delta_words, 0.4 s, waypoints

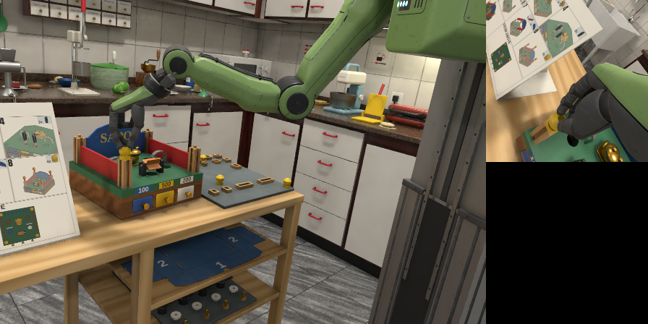R -245 236 865, 0 100 0, -100 0 3, 0, tips 15 40 124, 24 60 126, 6 50 123, -10 40 64. Base. Camera 1225, 3 28 96, 99 -12 0

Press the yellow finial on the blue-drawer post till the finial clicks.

R right 1 down 5 tipaway 0 open 1t501506498i499495499m500500501r500501497 B500500500
